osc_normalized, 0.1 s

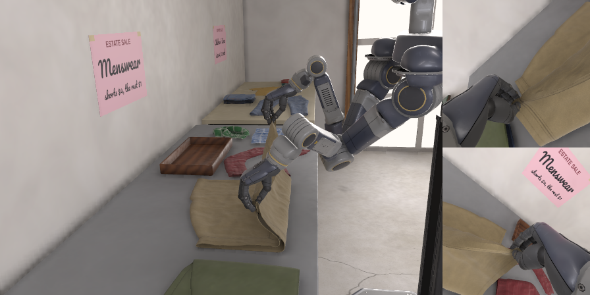R 464 -106 1019, 17 -1 -99, 98 -5 17, 0, tips 13 49 121, 21 57 126, 2 58 125, -12 51 122, -28 53 109. L 487 305 889, 0 0 -100, -100 5 0, 0, tips 14 -49 120, 19 -61 125, 3 -56 124, -12 -54 122, -28 -56 109. Base. Camera 390 1279 1357, 18 -94 -30, -98 -17 -5

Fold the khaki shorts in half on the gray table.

[0.002, 0.000, -0.001, 0.000, 0.000, 0.000, 1.00, 0.000, 0.000, 0.000, 0.000, 0.000, 0.000, 0.000, 0.000, 0.000, 0.000, 0.000, 0.000, 0.000, 0.000, 0.000, 0.002, 0.000, -0.001, 0.000, 0.000, 0.000, 1.00, 0.000, 0.000, 0.000, 0.000, 0.000, 0.000, 0.000, 0.000, 0.000, 0.000, 0.000, 0.000, 0.000, 0.000, 0.000, 0.139, 0.000, 0.001]
